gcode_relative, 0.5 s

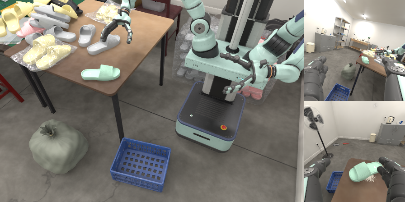R 381 -639 963, 89 19 -41, 18 -98 -6, 139, tips 0 -81 177, 15 80 178, -15 80 178. L 474 24 1033, 39 -92 -7, -86 -39 33, 152, tips 0 92 177, 15 -91 178, -15 -91 178. Camera 1322 51 1705, -60 -28 -75, -44 90 1

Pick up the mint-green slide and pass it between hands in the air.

T1 G91 G1 X12.0 Y22.3 Z-21.4 A-0.5 B16.5 C-13.4 S120.4
T1 M100 (thumb) 0.0 11.1 2.0
T1 M100 (index) 0.0 -9.1 2.2
T1 M100 (middle) 0.0 -9.1 2.2
